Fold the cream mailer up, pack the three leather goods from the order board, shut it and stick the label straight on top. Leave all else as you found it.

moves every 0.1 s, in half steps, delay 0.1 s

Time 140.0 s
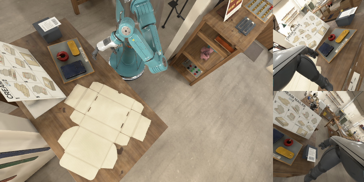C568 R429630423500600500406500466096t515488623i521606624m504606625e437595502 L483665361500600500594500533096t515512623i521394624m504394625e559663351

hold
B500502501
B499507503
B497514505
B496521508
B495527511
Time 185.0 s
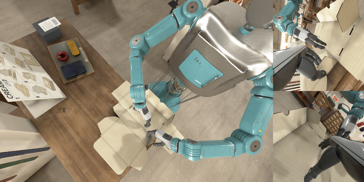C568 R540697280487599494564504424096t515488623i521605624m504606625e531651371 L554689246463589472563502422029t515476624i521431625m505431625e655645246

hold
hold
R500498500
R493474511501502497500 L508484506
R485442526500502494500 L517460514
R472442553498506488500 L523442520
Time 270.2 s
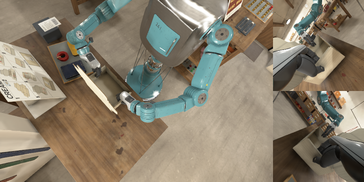C568 R470687341503596473571478433003t516539624i522556625m505557625e478656431 L510687300472596504565522428003t516462624i521444625m506444625e603650301

hold
hold
hold
hold
R500512500 L500512500
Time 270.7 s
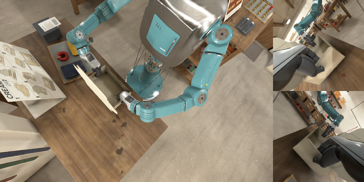C568 R470687341504596472571478433003t516539624i522556625m505557625e478656431 L510687300472596504565522427003t516462624i521444625m506444625e603650301

R500522500t506537479i498474486 L500522500
R500526500 L500526500
R500522500 L500520500
L500512500
R500504500
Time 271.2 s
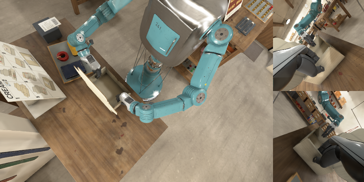C568 R470692341504596472571478433003t515539624i520556625m505557625e479657431 L510692300472596504565522427003t516462624i521444625m506444625e602652303

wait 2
Rt503520492i500486494m500492496 Lt502480492i499513494m499509496
Rt501500500i500499500m500499500 Lt500499500i500501500m500501500
Rt500499500i500501500m500501500 Lt500501500i500499500m500499500
Rt500499500i499502500m500502500 Lt500501500i500499500m501498500
Rt500499499m500502499 L500502500t500501499i500498499m501498499
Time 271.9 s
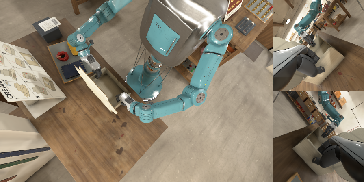C568 R470692341504596472571478433007t516536624i520558625m505559625e479657431 L510692300472596504565522427007t516465624i521442625m506442626e602652303

Rt500498500i500502500m500502500 Lt500502499i500498499m500498499
Rt500490500i500509500m500509500 Lt500509500i500491500m500492500
Rt500485500i501514499m500512500 Lt500514500i500486500m499488500
Rt500489500i501510500m499509500 Lt500511501i500490501
Lm498494500
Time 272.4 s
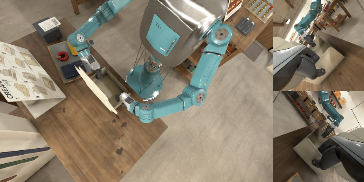C568 R470693341504596472571478433024t515528624i520567625m505567625e479657431 L510693300472596504565522428023t516472624i521434625m506434625e602652303

hold
hold
Lt500499500
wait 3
R500494500 L500494500
R500486500 L500484500
R500478500 L500478500
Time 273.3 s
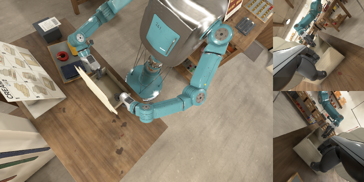C568 R470692341504596472571478433034t515522624i521572625m504571625e479657431 L510692300472596504565522428034t516477624i521429626m504429625e603652302

R500476500 L500478500
R499458503 L504458499
R498426507 L507424496
R491406524 L524406488
R482412550 L548412481
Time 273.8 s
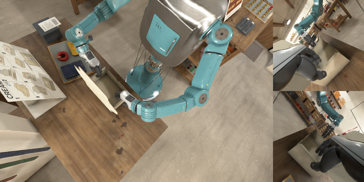C568 R470681341504596472571478433034t515522624i521572625m504571625e476654432 L510681300472596504565522428034t516477624i521429626m504429625e604648300

R474424571 L569424472
R470432580 L578430468
R476450564 L563450474e552472484
R487476531 L532476488
hold
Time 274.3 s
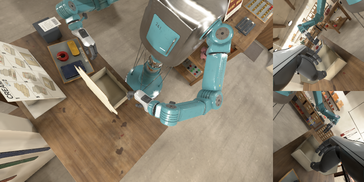C568 R464662358503596472571478433034t515522624i521572625m504571625e470648443 L526662293472596504565522428033t516477624i521429626m504429625e617641294

hold
hold
R500506500e499506498 L500506500e494514502
R500520500e501526496 L499520498e487542506
R499538498e500546494 L497538499e482566510
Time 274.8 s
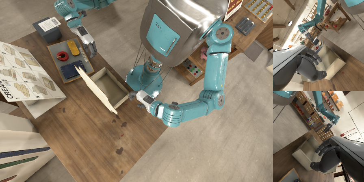C568 R463661359504596472571478433034t515522624i521572625m504571625e470648444 L527661293472596504565522428033t516477624i521429626m504429625e617641294

R499544498e500554492 L499544498e483572507
R500538500e498550494 L500538500e485564505
R501524502e499534496 L501524502e487546504
R501506502e499514498 L501508502e491524505
Le495506504
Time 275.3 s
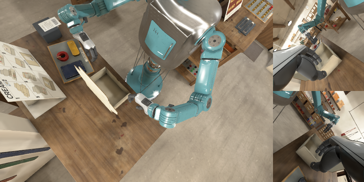C568 R463671359504596472571478433034t515522624i521572625m504571625e470660442 L527671293472596504565522428033t516477624i521429626m504429625e613658296

hold
hold
L500500500
R498502501502506499500
R497506503504520499500
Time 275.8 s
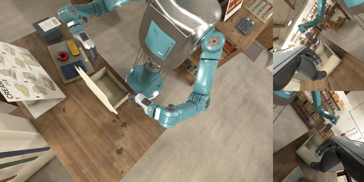C568 R463671359504596472571478433034t515522624i521572625m504571625e470660442 L527671293472596504565522428033t516477624i521429626m504429625e613658297

R493508504504532499500
R490510507504536499500
R490510507504536499500
R492508507504536499500
R491508505506536498500
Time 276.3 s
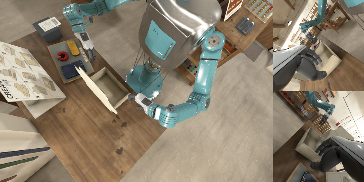C568 R461673360498597476551480416034t515522624i521572625m504571625e471662449 L527671293472596504565522428033t516477624i521429626m504429625e613658297

R491510505506536498500
R491510505504536499500
R492510507504536499500
R492510507506536498500
R491510505506536498500
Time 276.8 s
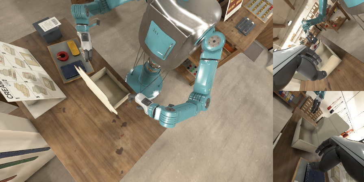C568 R458675362492598482520483403034t515522624i521572625m504571625e473664454 L527671293472596504565522428033t516477624i521429626m504429625e613658297

R491508505504536499500
R492510507504536499500
R492510507506536498500
R491510505506536498500
R489508504504536499500
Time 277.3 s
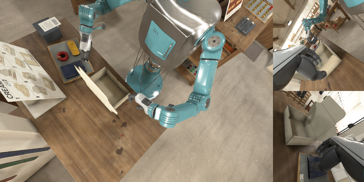C568 R456678364489599489487488402034t515522624i521572625m504571625e474666455 L527671293472596504565522428033t516477624i521429626m504429625e613658297

R491510505504536499500
R489510504506536498500
R485510500506536498500
R479512492506536498500
R467516483506536498500
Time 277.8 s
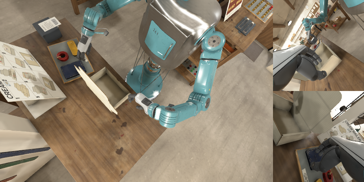C568 R452681365489599498452493413034t515522624i521572625m504571625e476669449 L527671293472596504565522428033t516477624i521429626m504429625e613658297

R458516473506536498500
R455518468506536500500
R451518465504536501500
R451520465504536499500
R454522466504534499500
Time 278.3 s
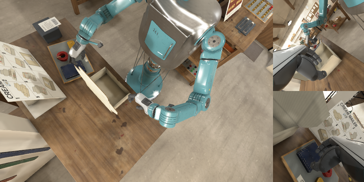C568 R441685358492599506426498433034t515522624i521572625m504571625e477667434 L527671293472596504565522428033t516477624i521429626m504429625e613658297

R457532469504530501500
R466532477503524501500
R483520486
R496506495
hold
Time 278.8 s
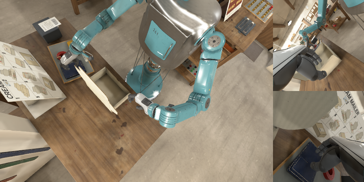C568 R433691352494599511414500449034t515522624i521572625m504571625e478666426 L527671293472596504565522428033t516477624i521429626m504429625e613658297

R501500502500500500500
hold
Rt500499501i500501500m500501500
Rt500489502i500514500m500508501
Rt498469500i500535495m500521500
Rt499454490i500547488m500545491
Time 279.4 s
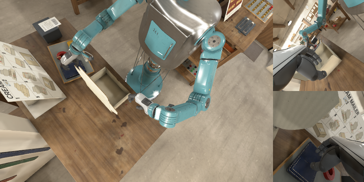C568 R433691352494599511414500449039t515520625i521575626m504573625e478666426 L527671293472596504565522428033t516477624i521429626m504429625e613658297

Rt499457484i500542483m500550483
Rt499470482i500527485
Ri500512491m500518489
hold
hold
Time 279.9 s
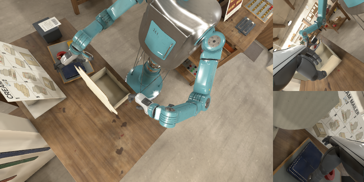C568 R433691352494599511414500449096t513466609i521629608m504628610e478666426 L527671293472596504565522428033t516477624i521429626m504429625e613658297

R498530501t502500500i500500501m500500501
R499558503t502500500m500499501
R501560502i500499501
R500538500
R502520499
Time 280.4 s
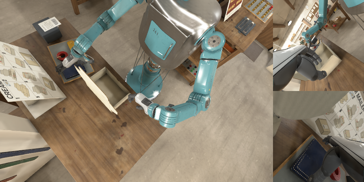C568 R433700352494599511414500449096t515465607i521629608m504629609e480669427 L527671293472596504565522428033t516477624i521429626m504429625e613658297

hold
hold
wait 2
Rt500503502i500498502m500497502
Rt500508507i500492507m500492507
Rt500512509i500488509m500488509
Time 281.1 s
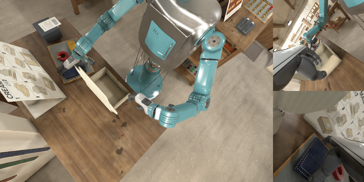C568 R433703352494599511414500449096t515466608i521628609m504628610e481669427 L527671293472596504565522428033t516477624i521429626m504429625e613658297

Rt500510508i500487509m500488509
Rt501504504i500492506m500488508
Rt501498498i500498500m500500499
Rt501500499i500498500m500500498
R501506502t500502499
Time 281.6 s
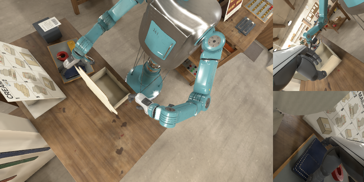C568 R433702352493599510414499449096t515470613i521619616m504619618e481669427 L527671293472596504565522428033t516477624i521429626m504429625e613658297

Rt499506503i500496502m500497501
hold
Ri499493504m500495503
Rt499502501i499492504
Rt500505502i500492504m501495502
Rt500506503i500492504m501495502
hold
Rt499507504i499490505m500494502
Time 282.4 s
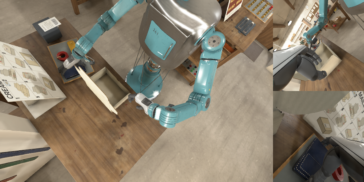C568 R433702352493599510414499449096t515474615i522619616m504619618e481669428 L527671293472596504565522428033t516477624i521429626m504429625e613658297

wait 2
R501500502
R503478503502498499500
R510454505502494499500t501509504
R526444515500482500500
R540450529500470500500
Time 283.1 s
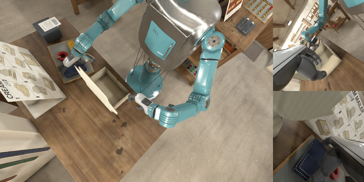C568 R435695354493599510417500444096t515474615i521619617m504618619e479669430 L527671293472596504565522428033t516477624i521429626m504429625e613658297

R549458537501464497500
R551460537501462497500
R552460532500462500500t499508503
R551462530500462500500
R547468523501462497500
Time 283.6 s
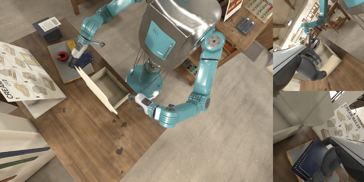C568 R447685362490599507438499422096t516474615i521619617m504618619e477669441 L527671293472596504565522428033t516477624i521429626m504429625e613658297

R541474512501462497500
R537484497501462497500
R533490486499462498500
R531494478500462500500t498508504i500490504
R528496477500462500500
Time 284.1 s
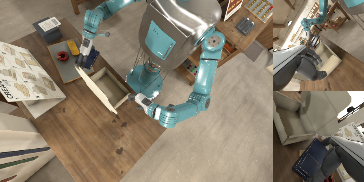C568 R458680361488599504471500404096t515475615i521619617m504618618e475667445 L527671293472596504565522428033t516477624i521429626m504429625e613658297

R528496477499464498500
R529496478499464498500
R531494478500462500500
R531494478500462500500
R530496476500464500500
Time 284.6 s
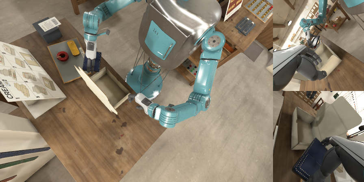C568 R465679356487599500502501400096t514474616i522618617m504618619e474666442 L527671293472596504565522428033t516477624i521429626m504429625e613658297

R528496477499464498500
R530496476499462498500
R531496472500462500500t501508503
R535498458500464500500
R543500443500464500500
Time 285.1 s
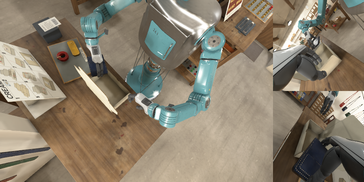C568 R474678347489599496539500408096t515474615i522619617m504618619e474663432 L527671293472596504565522428033t516477624i521429626m504429625e613658297

R548504426500464500500
R551506415500464500500
R552514411499464498500
R550528418497468499500
R534558439498478501500
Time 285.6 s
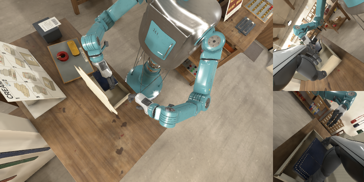C568 R486681328491599493564500424096t516475615i522619617m504618619e479659415 L527671293472596504565522428033t516477624i521429626m504429625e613658297

R516584464498490501500
R505590482500496500500
R501580491t498508504i499492503
R499558498
R500536500
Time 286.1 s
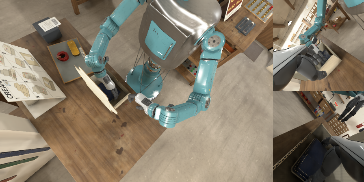C568 R490702320492599492570500429096t514475616i521618617m504618619e487663408 L527671293472596504565522428033t516477624i521429626m504429625e613658297

R498516501
hold
Rt501508503
hold
Rt498506503i500494503m500497501
Rt500502501i500498501m500499500
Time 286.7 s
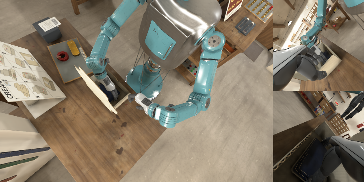C568 R490703320491599492570501429096t514474616i521618617m504618619e487663408 L527671293472596504565522428033t516477624i521429626m504429625e613658297

Rt500499500i500500499m500501500
Rt499498499i500501499m500501499
Rt497498498i500502498m500502498
R501504502t499497498m500502498
Rt500494495i500505496m500506495
Rt502494494i500506496m500506495
Rt502497497
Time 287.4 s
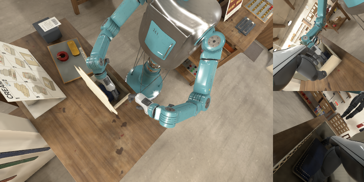C568 R490704320492599492570500429096t513469612i522623613m504623615e487664408 L527671293472596504565522428033t516477624i521429626m504429625e613658297

hold
Rt501501501
hold
R500496500
R500470500
R498440501
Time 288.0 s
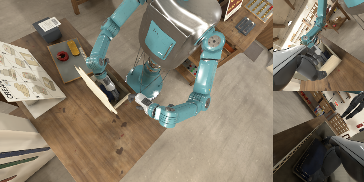C568 R490703320492599492570500429096t515467610i522626611m504626612e487663408 L527671293472596504565522428033t516477624i521429626m504429625e613658297

R499416504
R498406513
R484416536500502500500
R466438559
R450464576502504499500
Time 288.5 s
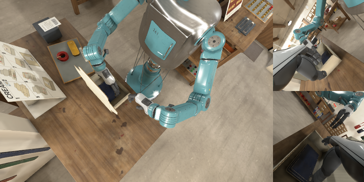C568 R488683324491599492570500428096t515467610i522626611m504626612e482658409 L527671293472596504565522428033t516477624i521429626m504429625e613658297

R442486585
R440496590501504497500
R440496590501504497500
R435498587501504497500
R431500582502506499500
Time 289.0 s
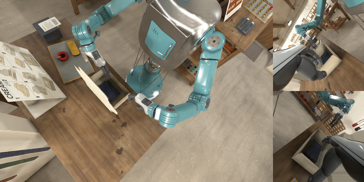C568 R474678346492599492567500426096t515467610i522626611m504626612e473660428 L527671293472596504565522428033t516477624i521429626m504429625e613658297

R427502577504508499500
R422506574503510497500
R419508571501510497500
R419508569501510497500
R419510569504510499500
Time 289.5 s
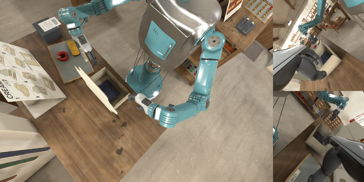C568 R454679367493600494562499421096t515467610i522626611m504626612e469658445 L527671293472596504565522428033t516477624i521429626m504429625e613658297

R419512571504510499500
R423520570503512497500
R427530569503512497500
R437544559502512499500
R450550549502510499500
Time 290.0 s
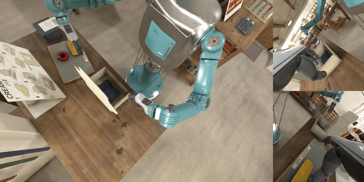C568 R434684385496600497554500416096t515467610i522626611m504626612e467654454 L527671293472596504565522428033t516477624i521429626m504429625e613658297

R471534528
R488512510
hold
hold
hold
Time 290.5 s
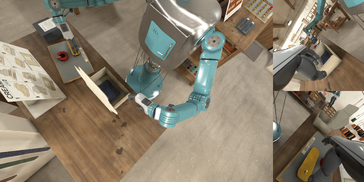C568 R427691392496600498550500413096t515467610i522626611m504626612e467655456 L527671293472596504565522428033t516477624i521429626m504429625e613658297

hold
R500530500
R501558497500502500500
R501558497
R500538500
